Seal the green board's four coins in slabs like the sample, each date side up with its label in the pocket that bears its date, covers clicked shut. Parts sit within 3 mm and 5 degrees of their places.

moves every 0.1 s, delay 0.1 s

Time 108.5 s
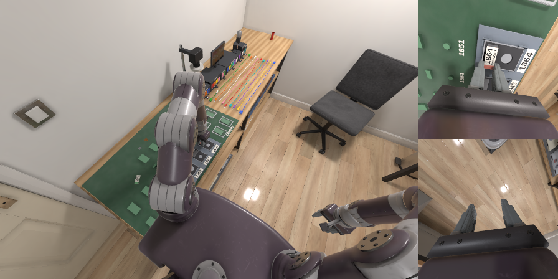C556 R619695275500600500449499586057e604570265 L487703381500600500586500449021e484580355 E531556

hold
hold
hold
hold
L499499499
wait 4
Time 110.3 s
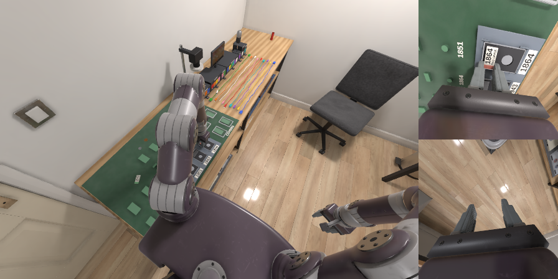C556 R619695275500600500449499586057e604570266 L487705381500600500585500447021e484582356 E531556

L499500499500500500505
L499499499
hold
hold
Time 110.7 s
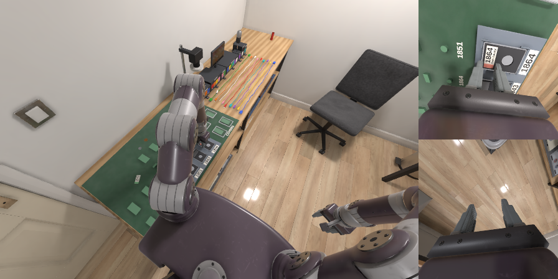C556 R619695275500600500449499586057e604570266 L487705381500600500585500447026e484582356 E531556

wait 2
L500495499
L499490499500501500500
L493486495500505500500
L484486491500512500516
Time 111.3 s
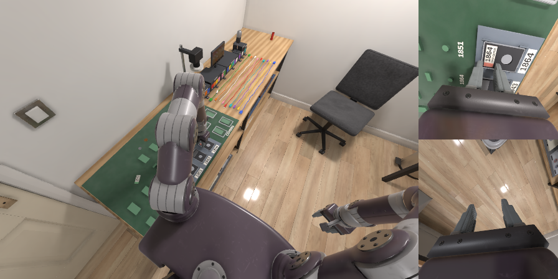C556 R619695275500600500449499586057e604570265 L485701380500600500583500444026e482579354 E531556

L473490486500520500500
L465496481500527500500
L458501477500532500500
L454503476500535500500
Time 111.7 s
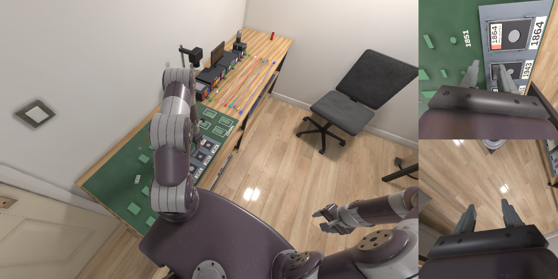C556 R619695275500600501449499586057e604570266 L471699372500600500556500417042e472575352 E531556

L453505475500536501500
L453506474500536501500
L453506474499536501500
L455506476499535501500
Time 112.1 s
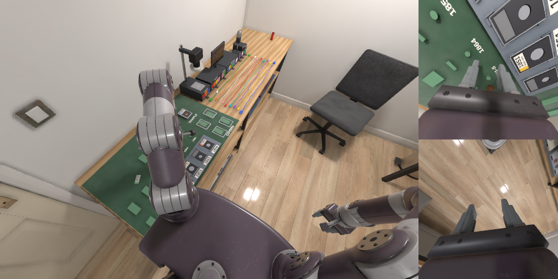C556 R620695275500600501449499586057e604570266 L453702363500600500510500401042e454576349 E531556

L462506479500530500500
L469505485500523500500
L479505491500515500500
L487505496500509501500
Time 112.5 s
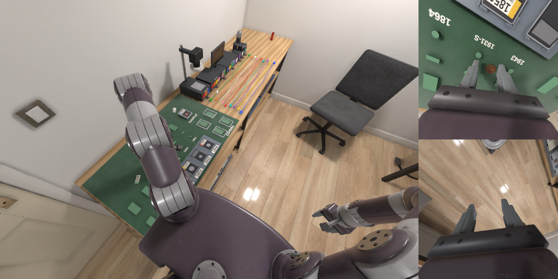C556 R620695275500600500449499586057e604570266 L439705354500600500470500405042e441578347 E531556

L494502499
hold
L500499500500500500500
hold
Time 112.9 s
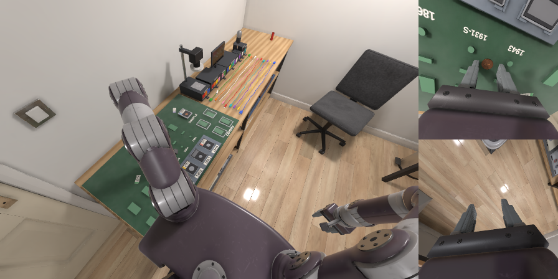C556 R620695276500600500449499586057e604570266 L436706354500600500464500407042e441579346 E531556

hold
hold
hold
hold
L501504499
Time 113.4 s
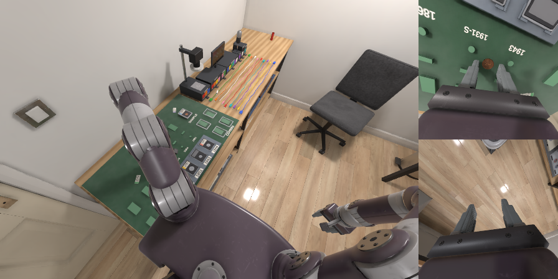C556 R620695275500600500449499586057e604570266 L436706354500600500464500407042e441579346 E531556

L501509499500501500500
L501509499
L501506499
L500503499500500500500
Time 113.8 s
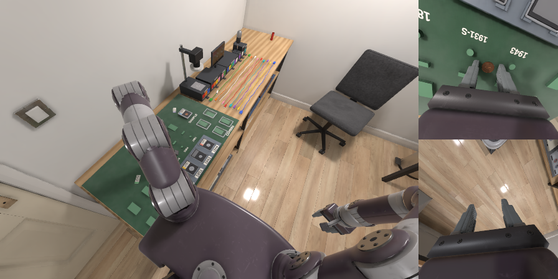C556 R620695276500600501449499586057e604570266 L437709354500600500464500407041e441583346 E531556

hold
hold
L500503499500500500497
hold
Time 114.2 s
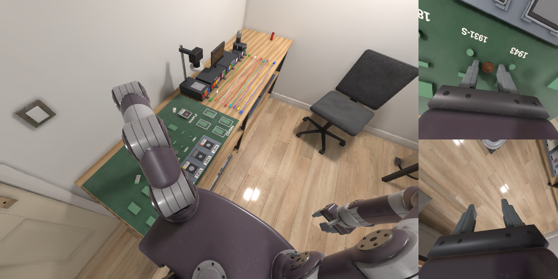C556 R620695276500600501449499586057e604570266 L437709354500600500464500407039e441583346 E531556

L500503500500500500497
hold
L500503500500500500497
hold
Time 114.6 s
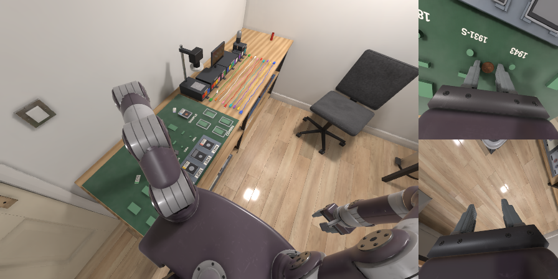C556 R620695276500600501449499586057e604570266 L437709354500600500463500407034e441583346 E531556

L500503500500500500497
hold
L499503500500500500497
hold
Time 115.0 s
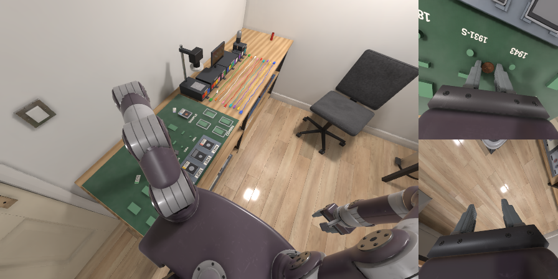C556 R620695276500600501449499586057e604570266 L437709354500600500463500407030e441583346 E531556

L499503500500500500497
hold
hold
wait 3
L500498500500500500497
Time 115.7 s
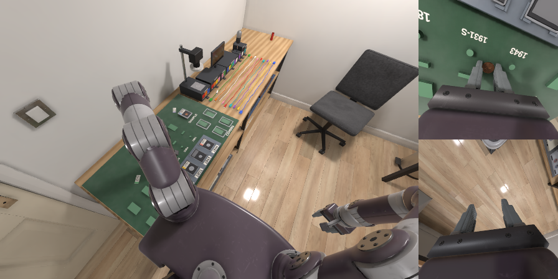C556 R620695276500600501449499586057e604570266 L437709354500600500463500407027e441583346 E531556

L500494500500499500500
L504488499500495500500
L511484496500490500500
L520482494500483500500
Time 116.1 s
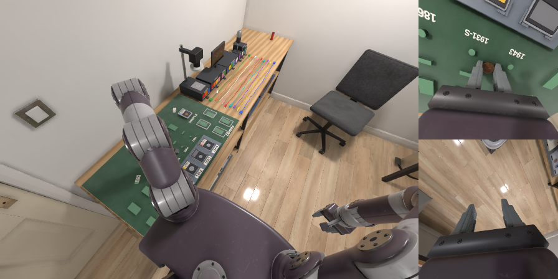C556 R620695275500600500449500586057e604570266 L439705353500600500471500404026e444578345 E531556

L527483492500477500500
L532487490501472500500
L534491488500470500500
L535495488500469500500e527494506
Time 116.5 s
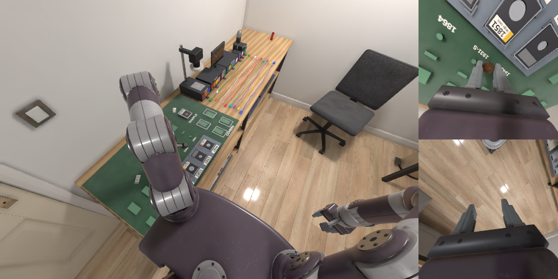C556 R620695276500600500449499586057e604570266 L454699349499600500517500401026e454572344 E531556

L535498489500469500500
L535501489500469499500
L533503489500470499500
L528504491500474499500
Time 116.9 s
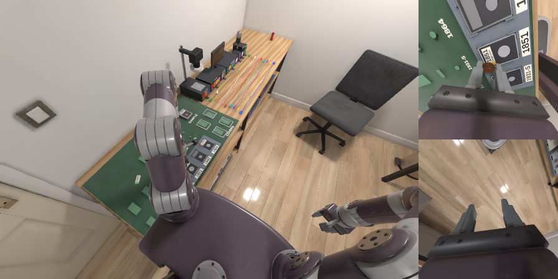C556 R620696275500600500449499586057e604571266 L469700345499600500559500419026e468573346 E531556

L522506493500480499500
L514507495500487499500
L508506497500492499500
hold
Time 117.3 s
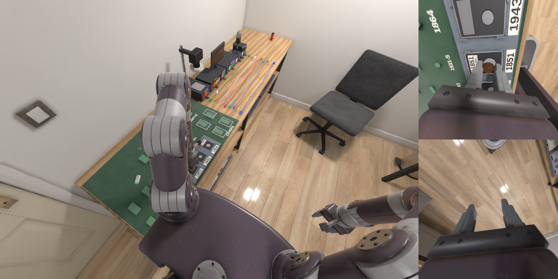C556 R620696275500600500449499586057e604571266 L475703343500600499573500432026e475576347 E531556

hold
hold
hold
L500500499
hold
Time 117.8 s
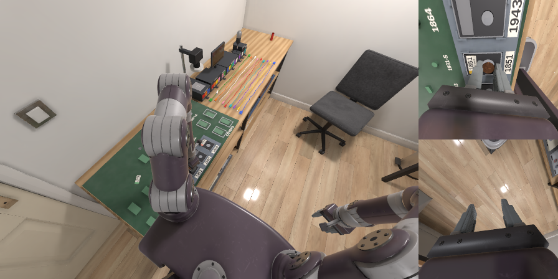C556 R620696275500600500449499586057e604571266 L475703343500600499573499431026e475576347 E531556

hold
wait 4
L500502500501499501500
L500505501501498501500
L500505500
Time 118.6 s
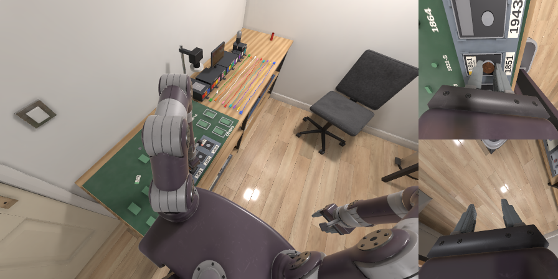C556 R620696275500600501449499586057e604571266 L475704343499600500574501432026e475577348 E531556

L499503499
hold
L500500500500500500508
L500499500
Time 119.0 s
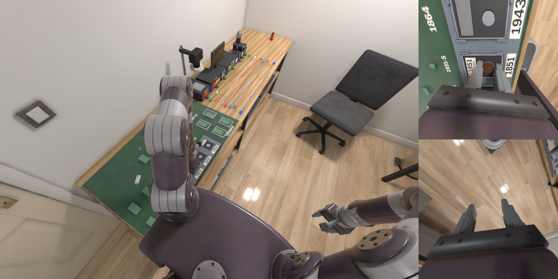C556 R620696275500600500449499586057e604571266 L475706343499600500574501433028e475578348 E531556

hold
hold
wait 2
L498500499
L497500500
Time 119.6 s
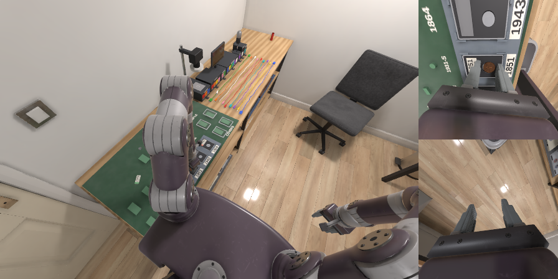C556 R620696275500600500449499586057e604571266 L475705343499600500574501433034e475578348 E531556

hold
L498499500
L498499500
hold
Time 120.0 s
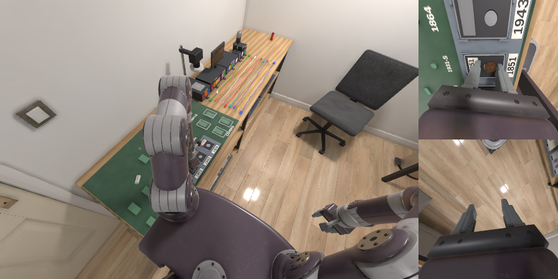C556 R620696275500600500449499586057e604571266 L474705344499600500574500433034e474578348 E531556

hold
hold
L500495499
L498490499
L491487502500504500500
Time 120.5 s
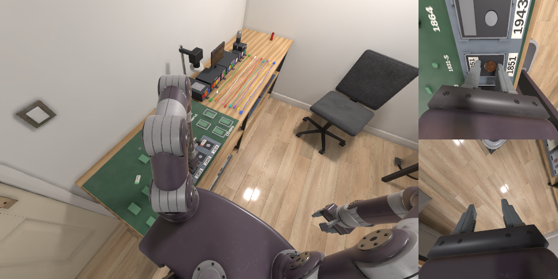C556 R620696275500600500449499586057e604571266 L473703344499600500574501433034e474576347 E531556

L483486506500508500500
L472490512500513500500
L461496516500517500500
L453499519500520500500
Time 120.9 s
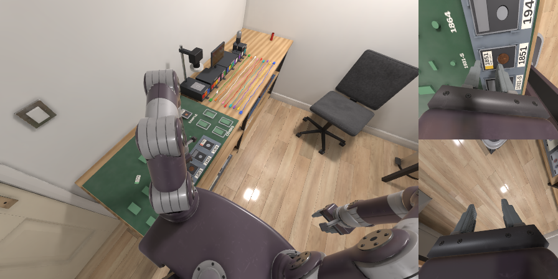C556 R619696275500600501449499586057e604571266 L462699349500600500560500420034e462572346 E531556

L450499521500523500500
L448499521500524500500
L447500521500524500500
L447501522501523501500
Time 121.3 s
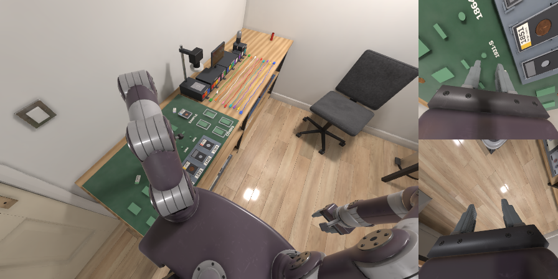C556 R620696275500600500449499586057e605571266 L440699358501600500528500404034e446574344 E531556

L447502521500523501500
L447504521500524501500
L448506522501524501500
L448506521500523501500
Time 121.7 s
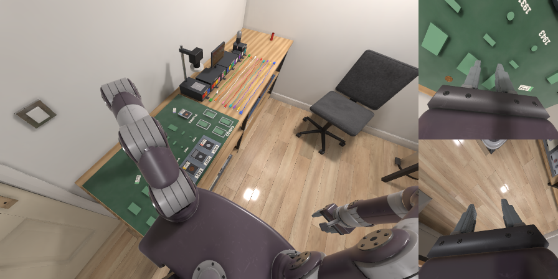C556 R620695275500600500449499586057e605571266 L417702368501600500492500400034e434581343 E531556

L450505520500522501500
L458505517501519501500
L468506513501515501500
L479506509500510501500
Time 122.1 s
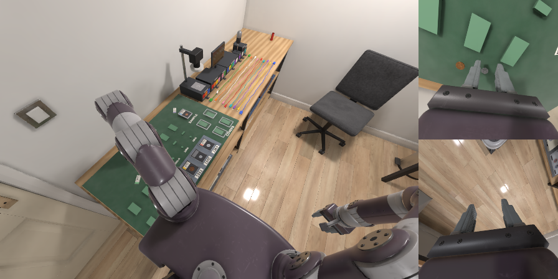C556 R620695275500600500449499586057e605571266 L397705376501600500463500407034e426592343 E531556

L488506505500506501500
L495503502501503501500
hold
hold
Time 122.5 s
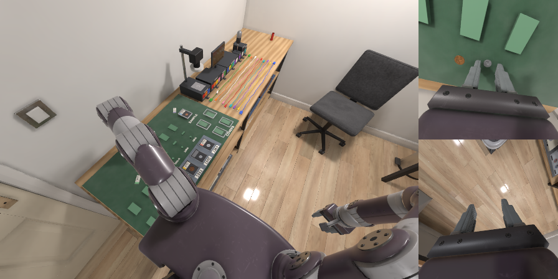C556 R620695275500600500449500586057e605571266 L395706377500600500459500409034e424595343 E531556

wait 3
L501499499
hold
L501498499
hold
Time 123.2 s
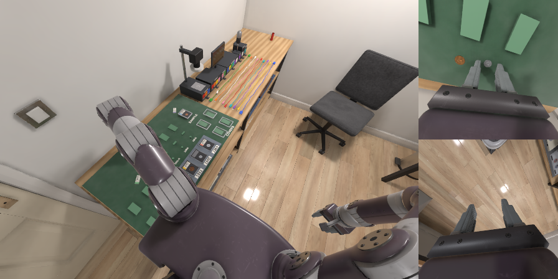C556 R620695275500600500449500586057e605571266 L395706378500600500459500409034e424595343 E531556

hold
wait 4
L502505499
L503510499
L502509500
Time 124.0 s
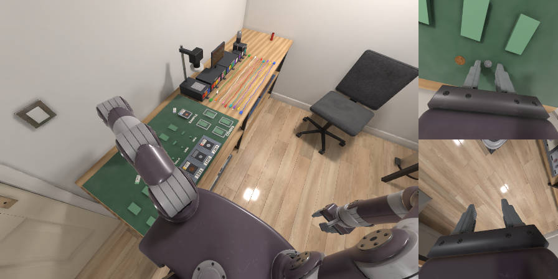C556 R620695275500600500449499586057e605571266 L395708378500600500459500409034e424597344 E531556

L500506499
L500503499
hold
hold
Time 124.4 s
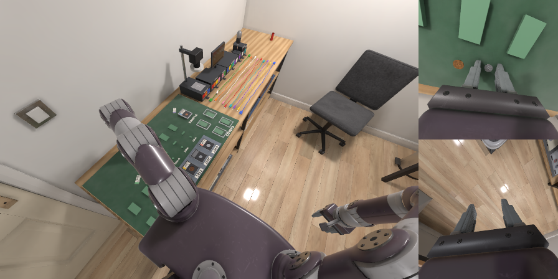C556 R620696276500600501449499586057e604571266 L395710378500600500459500409034e424599344 E531556

L500501499500500500497
hold
hold
hold
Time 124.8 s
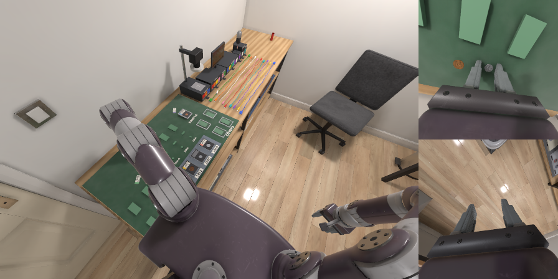C556 R620696276500600500449499586057e605571266 L395710378500600500459500409031e424599344 E531556

L500501498500500500497
hold
L500501498500500500497
hold
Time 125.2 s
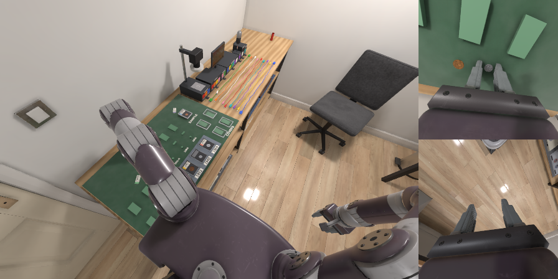C556 R620696275500600500449499586057e605571266 L395710378500600500459500409026e424599344 E531556

L500501499500501500497
hold
L500501499500500500497
hold
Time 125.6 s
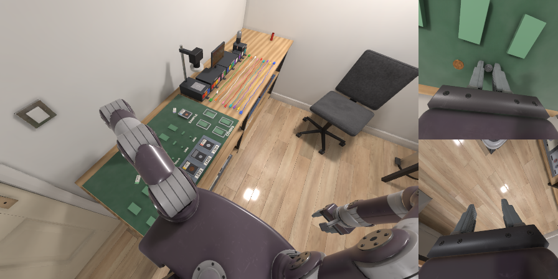C556 R620696276500600500449499586057e605571266 L395710378500600500458500409020e424599344 E531556

L500501498500500500496
hold
hold
hold
L500496499
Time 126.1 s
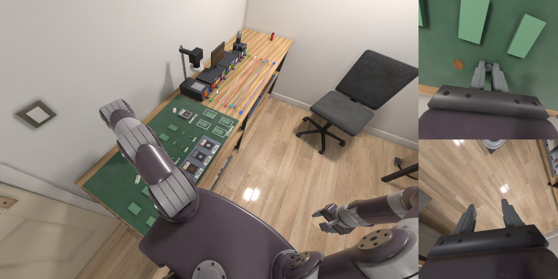C556 R620696276500600500449499586057e605571266 L395710378500600500458500409018e424599344 E531556

L501492499
L505487498501505501500
L511483497500512501500
L519482495500521500500
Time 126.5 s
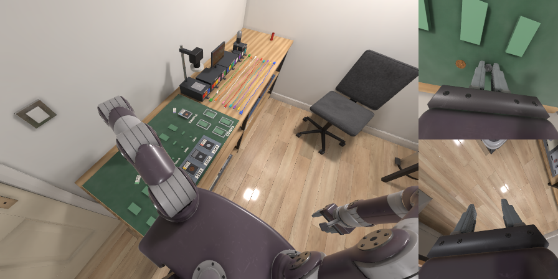C556 R620695275500600500449500586057e605571266 L399705377499600500447500415018e426593344 E531556

L524484495500528500500
L528487494499533500500
L531490494499536499500
L532495494500537499500
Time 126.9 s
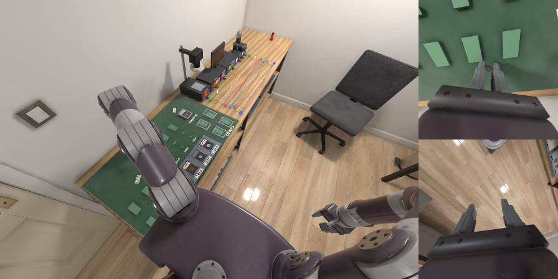C556 R620695275500600500449500586057e605571266 L411700375500600500412500453018e432584344 E531556

L532498493500537500500
L532499493500537500500
L532499494499537500500
L531499494499537500500
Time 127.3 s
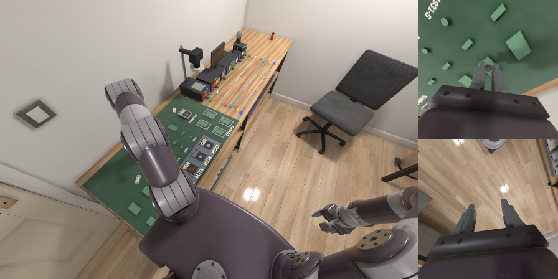C556 R620695275500600500449500586057e605571266 L424700373499600500400499501018e440579346 E531556

L531499494500537499500
L532500493500537499500
L532499493500538500500
L531499494500537500500
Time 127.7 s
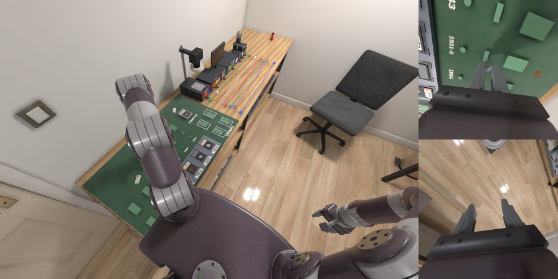C556 R620695275500600500449500586057e605571266 L438700370499600500417499556018e448577348 E531556

L531499494500537500500
L532499493500537499500
L532500493499537499500
L531499494500537500500
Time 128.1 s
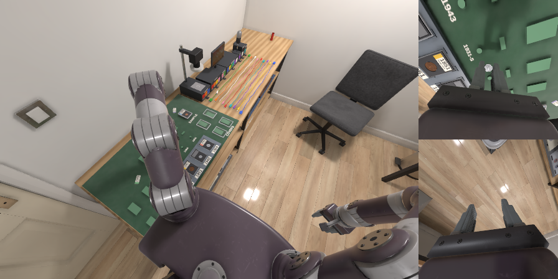C556 R620695275500600500449500586057e604571266 L452700368500600500461500592018e457575349 E531556

L531499494500537500500
L532499494500537500500
L532500494500537499500
L531500494500537499500
